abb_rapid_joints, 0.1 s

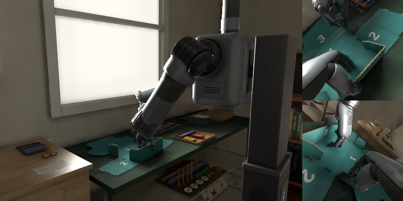R joints 64 25 -70 31 119 -67 -92, 639 -149 858, -1 -1 -100, -6 100 -1, 0, tips 17 38 123, 24 52 125, 6 53 124, -13 40 60. L joints 33 11 -59 82 25 -81 58, 478 -55 832, -43 1 -90, -90 10 43, 45, tips 19 -19 123, 27 -80 124, 6 -80 125, -13 -40 67. Torso joints 767. Base. Camera -291 869 1296, 63 -76 -16, -77 -63 0
T_ROB_R: MoveAbsJ [63.6,25.1,-70.0,30.9,119.4,-66.6,-91.6], vmax, fine, tool0;
T_ROB_R: g_MoveTo 0.0;
T_ROB_R: Set_thumb [16.9,37.7,122.9];
T_ROB_R: Set_index [23.9,51.9,124.7];
T_ROB_R: Set_middle [5.6,53.1,124.1];
T_ROB_R: Set_ring [-13.3,40.5,59.8];
T_ROB_L: MoveAbsJ [33.0,10.9,-59.2,81.5,25.0,-80.6,58.5], vmax, fine, tool0;
T_ROB_L: g_MoveTo 44.7;
T_ROB_L: Set_thumb [19.3,-18.8,123.1];
T_ROB_L: Set_index [26.6,-80.4,124.2];
T_ROB_L: Set_middle [5.6,-79.8,124.7];
T_ROB_L: Set_ring [-13.1,-40.2,66.6];
Set_torso [767.5];
Set_base [0.0,0.0,0.0];

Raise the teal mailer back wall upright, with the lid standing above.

T_ROB_R: MoveAbsJ [62.6,38.5,-78.6,54.7,123.9,-55.3,-86.1], vmax, fine, tool0;
T_ROB_R: g_MoveTo 0.3;
T_ROB_R: Set_thumb [19.1,55.5,116.0];
T_ROB_R: Set_index [22.9,40.9,120.2];
T_ROB_R: Set_middle [5.6,45.8,120.0];
T_ROB_R: Set_ring [-13.2,41.0,58.1];
T_ROB_L: MoveAbsJ [33.5,9.8,-59.7,78.3,26.4,-80.9,58.0], vmax, fine, tool0;
T_ROB_L: g_MoveTo 30.7;
T_ROB_L: Set_thumb [20.8,-28.8,123.1];
T_ROB_L: Set_index [27.4,-88.2,124.9];
T_ROB_L: Set_middle [5.6,-79.4,124.8];
T_ROB_L: Set_ring [-13.1,-40.3,67.1];
Set_torso [766.4];
Set_base [0.3,0.0,0.0];
